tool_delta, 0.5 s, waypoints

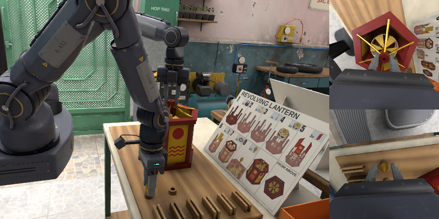R -14 445 633, 0 100 0, -30 0 95, 40. L 41 254 886, 0 100 -1, 99 0 -13, 29. Base. Camera 1251, 2 31 95, 100 -7 0

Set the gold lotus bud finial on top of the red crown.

R500500500500500500460 L500500502500500500515 B500500500
